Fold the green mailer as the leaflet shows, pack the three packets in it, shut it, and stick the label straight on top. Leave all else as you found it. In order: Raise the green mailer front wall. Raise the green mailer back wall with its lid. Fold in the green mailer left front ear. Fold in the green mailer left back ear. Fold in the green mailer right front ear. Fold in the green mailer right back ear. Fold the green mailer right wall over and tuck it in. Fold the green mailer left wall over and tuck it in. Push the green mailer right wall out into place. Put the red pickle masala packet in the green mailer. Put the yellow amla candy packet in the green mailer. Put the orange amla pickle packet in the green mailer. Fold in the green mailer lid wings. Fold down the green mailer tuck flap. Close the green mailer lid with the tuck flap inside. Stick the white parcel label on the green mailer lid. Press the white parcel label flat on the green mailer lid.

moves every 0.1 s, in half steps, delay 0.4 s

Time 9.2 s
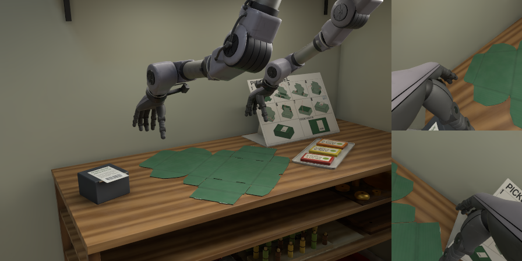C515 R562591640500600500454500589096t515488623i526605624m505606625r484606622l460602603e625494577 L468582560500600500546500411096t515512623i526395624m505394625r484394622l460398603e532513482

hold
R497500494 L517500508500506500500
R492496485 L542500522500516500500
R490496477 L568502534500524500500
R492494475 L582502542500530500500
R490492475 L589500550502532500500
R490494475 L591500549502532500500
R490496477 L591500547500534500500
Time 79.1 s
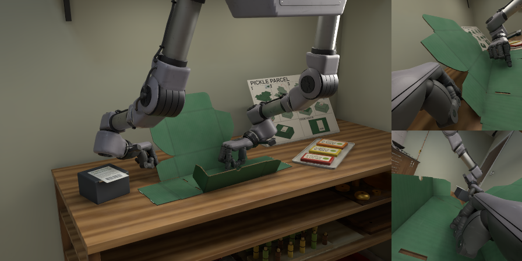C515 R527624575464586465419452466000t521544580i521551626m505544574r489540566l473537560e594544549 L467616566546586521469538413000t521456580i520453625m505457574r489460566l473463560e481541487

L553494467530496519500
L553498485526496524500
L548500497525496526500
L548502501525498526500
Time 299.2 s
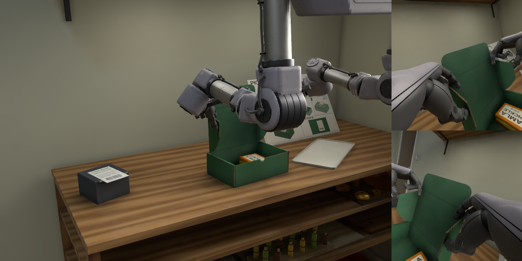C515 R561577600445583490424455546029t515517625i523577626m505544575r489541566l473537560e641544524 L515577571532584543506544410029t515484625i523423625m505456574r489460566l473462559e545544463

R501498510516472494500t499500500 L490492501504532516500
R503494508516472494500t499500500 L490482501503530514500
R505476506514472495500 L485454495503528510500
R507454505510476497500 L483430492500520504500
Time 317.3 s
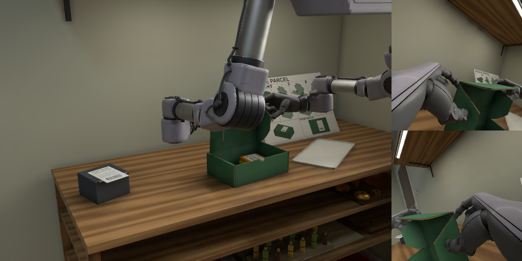C515 R563579599420543459441450563030t515516624i523577626m505544575r489541566l473537560e655542540 L515579569571543556533550420029t515484625i523423625m505456574r489460566l473462559e525541458

R519532470523500514500i500498500 L519532470521500514500
R519532470517500510500 L519532472517500510500t501500499i500503500
R517532470509498505500 L519530472511500505500
R517530472500498500500i500497500 L517530472502500500500
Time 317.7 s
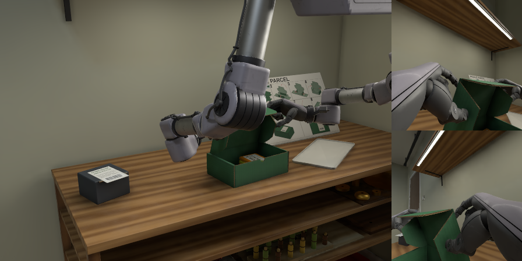C515 R567583593414539468449430551030t515516624i523578626m505544575r489541566l473537560e657542540 L519584563565539565525570433030t515484625i523421625m505456574r489460566l473462559e525541457

R517528472496500496500 L517530472496502498500t501500500i500503500
R515526472491500495500 L518526474491502495500
R514522477489500493500 L516522476487500493500
R513510487489500493500 L506510481487500493500
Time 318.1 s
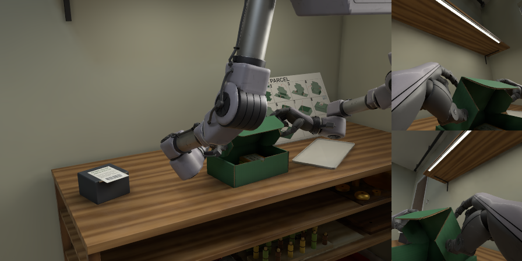C515 R571590588411537472454422543030t515516624i523578626m505544575r489541566l473537560e657542540 L523590557562536569521578441030t515484624i523422626m505456574r489460566l473462559e526541458

R514496497491500493500i500497499 L497496488489500495500
R510490501487502487500 L495490492483498494500
R506490497480504482500 L499488492475496492500t501499500
R505488493476506478500 L505488489469494489500i500501500
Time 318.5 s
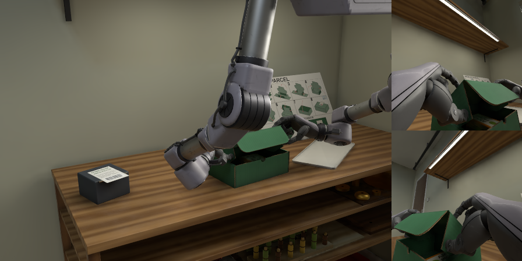C515 R574595582413539470451427548030t515516624i523577626m505544575r489541566l473537560e659542537 L526595552564538567524573436030t515485624i523423626m505456574r489460566l473462559e528541455

R505486491476506476500i500499500 L505486491467494487500
R505484493475506474500 L503486494467494487500i500500499
R503486494473506474500i500501500 L503486494467494487500t499500500i500499500
R501486494474506476500 L503486494467494487500
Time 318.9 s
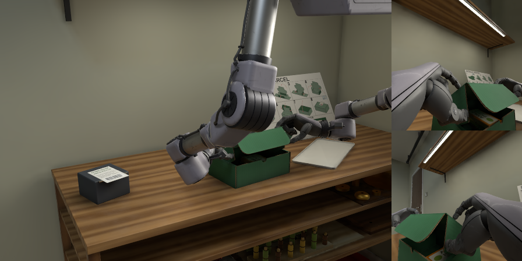C515 R576593582417544466445439557029t515516624i523576625m505544575r489541566l473537560e664541531 L525593549565544562528561426029t515485624i523424626m505456574r489460566l473462559e531539447

R501488492474508476500 L506488495467492487500
R493492487478514482500i500500501 L514492503475486488500
R482496484483520490500 L525496510483480492500
R478500480489522495500 L527498511489478493500
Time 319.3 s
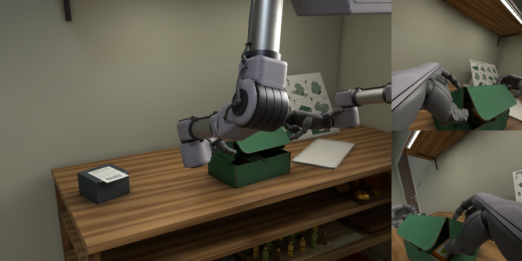C515 R578591580425552460438463569029t515516624i523576625m505544575r489541566l473537560e667539522 L526591548568551552537538415029t515484624i523423625m505456574r489460566l473462559e536537440

R476500482494518497500i500499500 L525500514495482494500
R481502488496512498500 L517502512498488496500t504498501
Lt504497501
Ri500498499 Lt507495501
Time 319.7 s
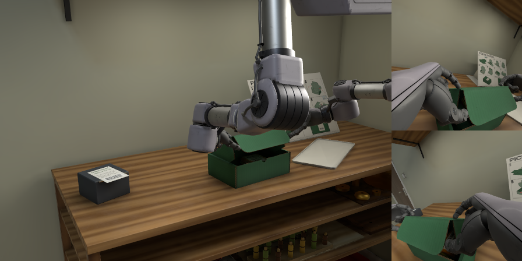C515 R576589578426555461443481580031t513514624i523578626m505544575r489541566l473537560e663538511 L530589548566555551549520415030t511485624i523423626m505456574r489460566l473462559e549537439

Lt508494500
Rm500499501 L504500504t509493500
R500502498500496500500i500498500 L500498498t510493500
R504500500498494498500 L495494492t510492500
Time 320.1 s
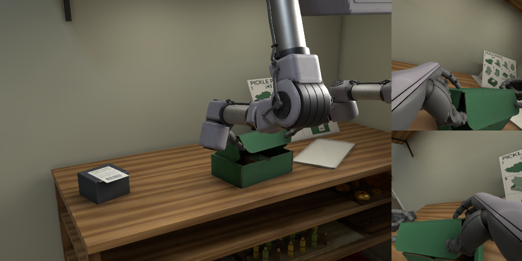C515 R573589576424555465449483584030t515515624i523578626m505544573r489541566l473537560e659538507 L532589550564555554554517418033t510488625i523423626m505456574r489460566l473462559e553536440

R508500501496494496500m500499501 L497492490500504500500t508492499
R510498503496496496500i500497500 L501492488498510502500t502496499
R511498505498496496500t500504500i500496500m500500499l500500499 L505492489498512502500t496502500
R511498505498496498500t500508499i499492499m500500498r500500498l500500498 L507492491498510500500t495505501
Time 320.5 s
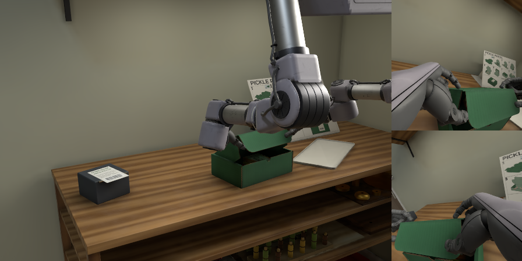C515 R574589576425555463448484584030t515515624i523578626m505543574r489541566l473537560e660538508 L531589549564554554555517418028t519483625i523423626m505456574r489460566l473462559e552536439

Rt500510499i499490499m500500497r500500497l500500497 L514498501498500498500t495504501
Rt500505499i500493499m500500497 L523504510498486496500
Rt500503500i500494499m500500497r500500497l500500497 L526508516495480494500t499501500
Rt499500500i500496499m500500497r500500497 L521506514496482496500
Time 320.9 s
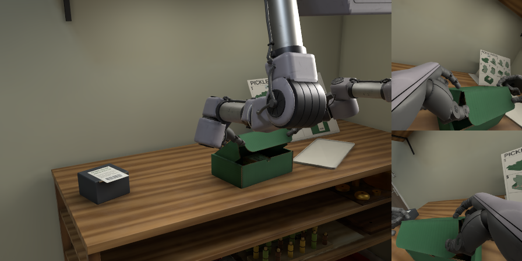C515 R575588577427555460445487582027t516518624i523577626m505543574r489540566l473537559e662538510 L532587546567556548548517414027t517482624i523423626m505456574r489460566l473462559e550536437

Ri500498500m500500497l500501498 L511504509
Rt500499500i500499500m500501499 L504502502500496500500
Rt500498500m500501501r500500501l500501501
Ri500499500r500500502l500500502
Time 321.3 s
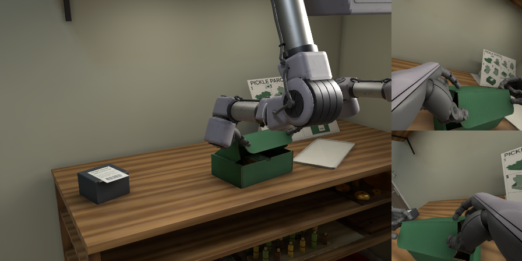C515 R576588577427555459445487582020t516523624i523573625m505543570r489541562l473537556e662538511 L536588549563555555558513420029t515484625i523423626m505456574r489460566l473462559e562535441

Rt500501500i500497500m500500502 Lt500498500i500502500
R500504500506498503500t501513498i499486497m500500501 L502504498508500503500t500494500i500505500
R502508498513498511500t502526493i498474492m500500498r500501498l500500499 L502508498517502508500i500505500
R502512498518498516500t502533488i497468487m500500497r500500497l500500498 L502512496521502512500t500495500i500505500
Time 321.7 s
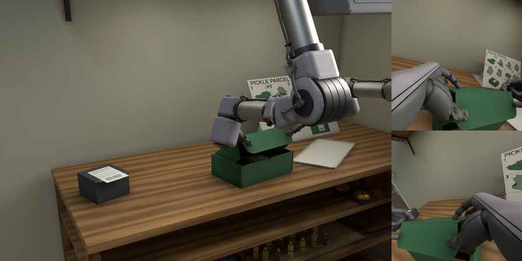C515 R576588577427555459445487582023t515521624i523574625m505544570r489540562l473538556e662538511 L537588550562555556560513421029t515484625i523423626m505456574r489460566l473462559e563535441

R502514498522498520500t501524490i498478490m500500497r500500497 L502514498525502514500t500495500i500505500
R500514500524498520500t500510496i499493497m500500497r500501497l500500498 L502514498527502513500t500497499
R500514500524498520500t500498501i500503502m500500497r500501497l500501498 L500514498527502513500t501486497i499514497m500500498r500500498l500500499
R500516502522498520500t501499502i500501503m500500497l500501498 L498514500525502514500t500498500i500502500m500501500r500500501l500500501
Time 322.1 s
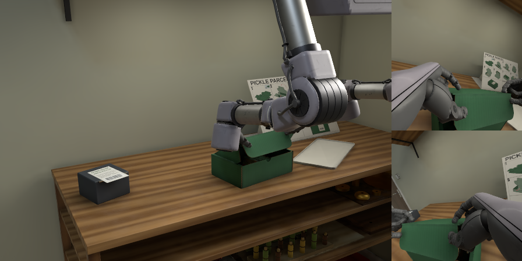C515 R576589577424553463445477580000t517538621i521555620m505544568r488541561l473538556e665538513 L537590550560553561558524422021t515479625i523428626m505456574r489460566l473462559e559535439

R499516506520500520500t499484505i501515506m500500506r500499506l500499505 L496514504525502514500t500493499i500506498m500500499r500500499l500500499
R497512508518498516500i501517506m500500506r500500507l500499505 L495512507521502510500t499504501i501495501m500500501r500500501l500500501
Ri501518504m500500506r500500506l500499505 Lt498505501
Rt500495501i501512502m500500505r500499504 Lt498506501i501496501
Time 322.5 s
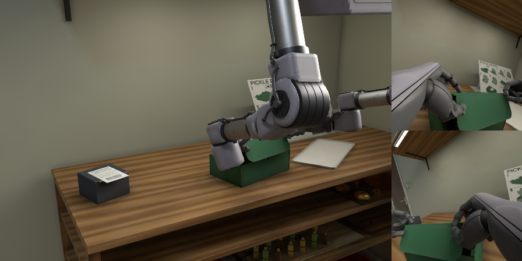C515 R576592577417547470449455573000t516541620i521553621m505544565r488542557l473539553e666539519 L537593549555546570553545428008t516470624i522437625m505457573r489460565l473462559e550536439

L502500500500500500500t498504500
Ri500497499m500500502l500500501 Li500499500
Ri499494499
Li500501500
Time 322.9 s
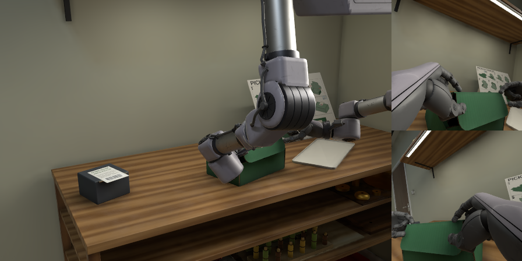C515 R575594578414543473452446569016t515526624i523572626m505543572r489541565l473538559e665540523 L536594550554542573550554432015t515475625i522432626m505457574r489460566l473462560e547538442

R498504502502500504500i500497500 L498502502504500502500
R496504504505500506500 L496504502506500503500t500501500
Lt501495500i500505499l500500499
Lt501490498i499509497m500500497r500500497l500500497
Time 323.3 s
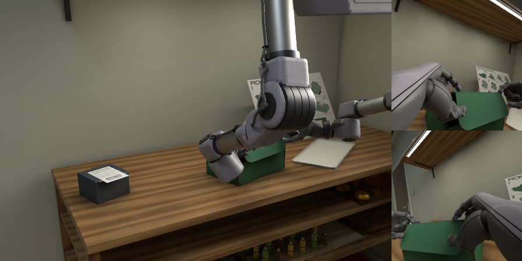C515 R575594578414543473452446569016t515525624i522568626m505543574r489540566l473538560e665540523 L536594550553542573550554432017t514476624i522431626m505457574r489460566l473462560e547538442

Lt500492498i499507498
Ri500501500 L500500502t500497499i500504499m500500497r500500497l500500497
Ri500502500 Lm500500497r500500497l500500498
Lt500498500i500504499m500500497l500499498
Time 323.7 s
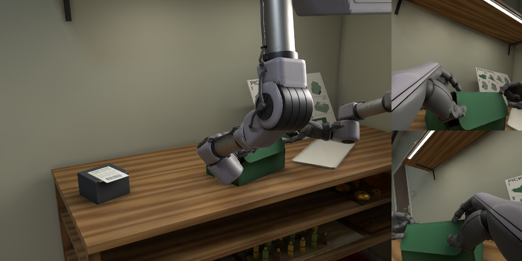C515 R575594579413541474453444568015t515525624i522566626m505543574r489540566l473538560e664540524 L536594551553541574550556434014t516474624i522433625m505457573r489460565l473462559e546538443

Lm500500497r500499498l500499498
Ri500502500 Lr500499498
R500498500t500497500i500505500 Lt499499500i500503500r500499499
R500486502498498498500t500494500i501510500 Lt499500500i500502500
R499480506495496494500t500491500i501511500 Lt499501500m500500501r500500501l500500501
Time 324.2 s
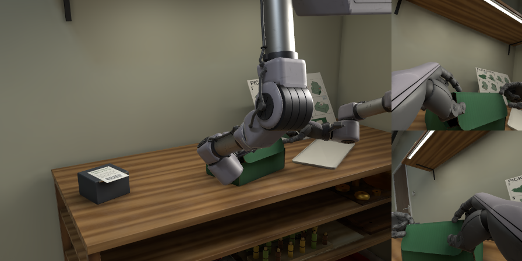C515 R575594579413541474453444568014t515526624i522566625m505543574r489540566l473538560e664540524 L536594551553541574550556434010t516471624i522435625m505456568r489459561l473461555e546538443

R491490515491494489500t500490500i501510500 Li500501500m500500502r500501502
R484500520487492485500t500492500 Lt499501500r500501502l500500502
R482504520487492485500t500495500 Li500501500m500500502r500501502l500501502
R485504515489494487500 L498496496t499501501i500500499m500500502r500500502
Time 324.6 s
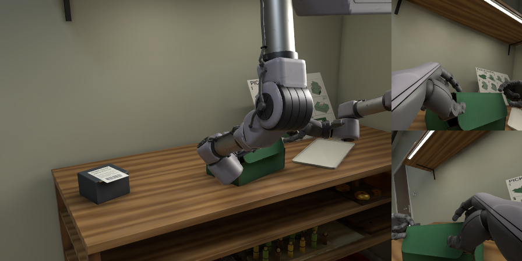C515 R575592579414542472451446568024t515520624i523575625m505543574r489540566l473538560e665540524 L536594551553541574550556434011t516471624i522435625m505456568r488459560l473461554e546538443

R493502509 L490486481m500500502r500500502l500501502
L481474470500500502500i500499500m500500502
R500500498500500498500 L477472474498504504500i500501501r500500501
L481476488497508506500t500501500i500499501m500500503r500500503l500500502
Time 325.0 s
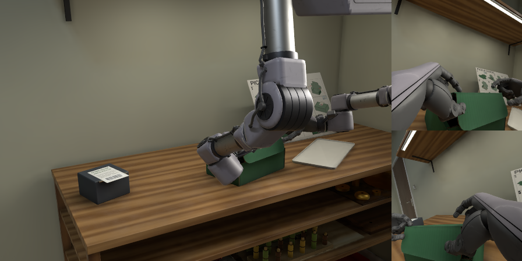C515 R572593583420548463442458570035t515512624i524581625m505543574r489540566l473538560e661541526 L536594551553541574550556434012t516473624i522435625m505457570r489460562l473462557e546538443

L483482508493516511500
L489490515493516511500i500499500
L495496511497508506500
L500500502498502502500
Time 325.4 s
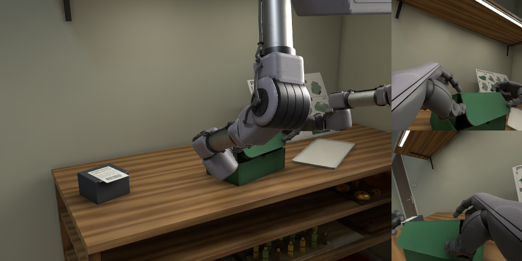C515 R571592583421549462441459570035t515512624i524581625m505543574r489540566l473538560e661541525 L532589546554544572546557432013t515473625i522434626m505457573r489460564l473463558e541535436

hold
hold
L498500502500502502500
L496498504498504504500
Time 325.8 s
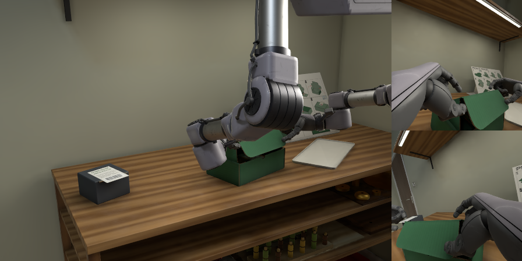C515 R572593583421549463441459570036t515512624i524581625m505543574r489540566l473538560e661541525 L530588547557549566538556426014t515474625i522433626m505457574r489460566l473463560e539536437

hold
L496500504498502502500
R500500500 L493498513495512509500
L488492525490522517500
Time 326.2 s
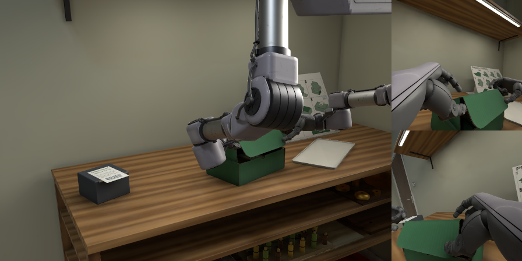C515 R572593583421549463441459570036t515512624i524581625m505543574r489540566l473538560e661541525 L530587548557550565536556426014t515474625i522433626m505457574r489460566l473463560e539536437

L485488534488526521500
L483490534486526521500
L485492532486526521500
L485490532486526521500
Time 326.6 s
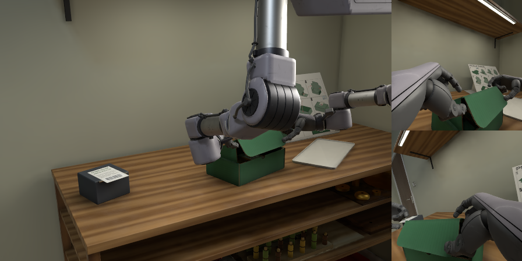C515 R572593583421549463441459570036t515512624i524581625m505543574r489540566l473538560e661541525 L529587550559556558525555421014t515474625i522433626m505457574r489460566l473463560e537537440

L485492532486526521500
L487494531486526521500
L489496533486528521500
L489496535488528521500
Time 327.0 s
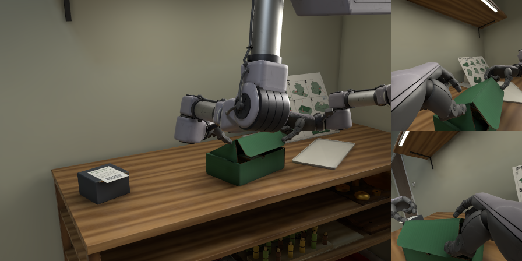C515 R571592583421549463441459570036t515512624i524581625m505543574r489540566l473538560e661541525 L525585556558571540501549413014t515474625i522433626m505457574r489460566l473463560e535541450

L488502541496526520500
L489508551504526520500
L494516559512526517500
L494522565518526516500
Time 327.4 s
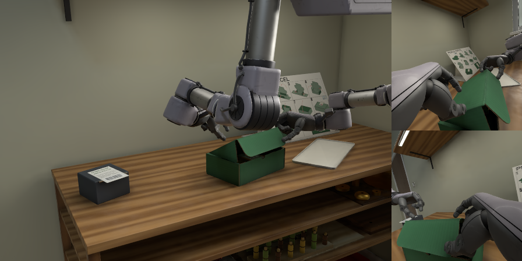C515 R572592583421549463441459570036t515512624i524581625m505543574r489540566l473538560e661541525 L522585563552582521476538411014t515474625i522433626m505457574r489460566l473463560e533544466

L496526567520526516500
L496526567520526518500
L496528567518526518500
L496528565518524516500
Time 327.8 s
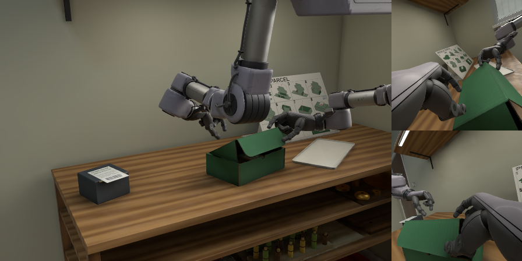C515 R572592583421549463441459570036t515512624i524581625m505543574r489540566l473538560e661541525 L520589575545588518454540421014t515474625i522433626m505457574r489460566l473463560e531543484

L500530558517522514500
L505536548513518513500
R500500500 L515548531507510509500
L524558518502504504500
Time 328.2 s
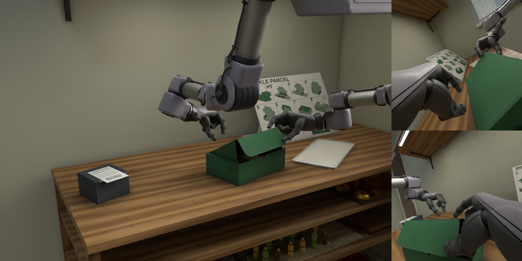C515 R572592583421549463441459570036t515512624i524581625m505543574r489540566l473538560e661541525 L519595590538590522435543437014t515474625i522433626m505457574r489460566l473463560e526538503

Rt499501500 L525560508
L522550504
L520532496
L517516490
